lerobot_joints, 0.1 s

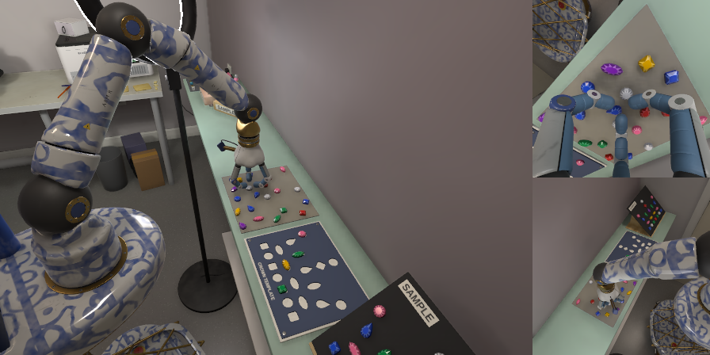R joints -23 39 -29 103 24 45 -12, 524 11 867, -1 -1 -100, 99 -11 -1, 23, tips 0 -19 133, 17 9 132, -17 10 132. Torso joints 523. Base. Camera 43 -568 1467, 55 58 -60, 73 -68 1
{"j1.pos": -23.3, "j2.pos": 38.7, "j3.pos": -28.6, "j4.pos": 103.2, "j5.pos": 24.4, "j6.pos": 44.8, "j7.pos": -11.7, "grip.pos": 16, "thumb_x.pos": 0.0, "thumb_y.pos": -19.0, "thumb_z.pos": 132.7, "index_x.pos": 17.4, "index_y.pos": 9.5, "index_z.pos": 132.3, "middle_x.pos": -17.0, "middle_y.pos": 10.0, "middle_z.pos": 132.2, "t1.pos": 523.1, "forward.pos": 0.0, "left.pos": 0.0, "turn_left.pos": 0.0}

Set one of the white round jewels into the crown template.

{"j1.pos": -23.8, "j2.pos": 39.3, "j3.pos": -28.2, "j4.pos": 102.3, "j5.pos": 24.7, "j6.pos": 44.8, "j7.pos": -10.8, "grip.pos": 16, "thumb_x.pos": 0.0, "thumb_y.pos": -18.7, "thumb_z.pos": 131.9, "index_x.pos": 17.7, "index_y.pos": 8.8, "index_z.pos": 132.2, "middle_x.pos": -17.1, "middle_y.pos": 10.1, "middle_z.pos": 132.2, "t1.pos": 523.1, "forward.pos": 0.1, "left.pos": 0.0, "turn_left.pos": 0.0}
